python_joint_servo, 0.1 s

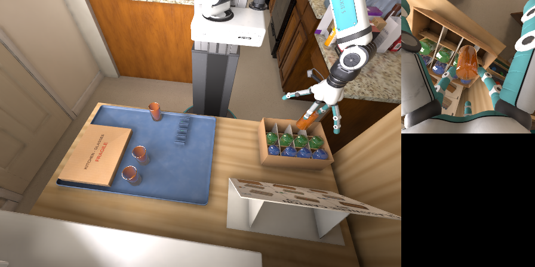R joints -49 42 94 0 44 -19, 436 436 995, 0 0 -100, 37 93 0, 158, tips 0 -118 127, 111 -36 129, 16 25 153, -69 95 129, -31 -11 153. Torso joints 806. Base. Camera 986 47 1552, -56 -6 -83, -14 99 2
arm.servo_j([-0.858, 0.727, 1.642, 0.004, 0.776, -0.334])
arm.gripper.move(0.158)
arm.move_thumb(0.000, -0.118, 0.127)
arm.move_index(0.111, -0.036, 0.129)
arm.move_middle(0.016, 0.025, 0.153)
arm.move_ring(-0.069, 0.095, 0.129)
arm.move_little(-0.031, -0.011, 0.153)
torso.move(0.806)
base.move(0.000, 0.000, 0.000)

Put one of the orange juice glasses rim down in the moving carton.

arm.servo_j([-0.851, 0.739, 1.643, 0.003, 0.756, -0.340])
arm.gripper.move(0.157)
arm.move_index(0.111, -0.036, 0.130)
arm.move_middle(0.012, 0.021, 0.152)
arm.move_little(-0.027, -0.008, 0.152)
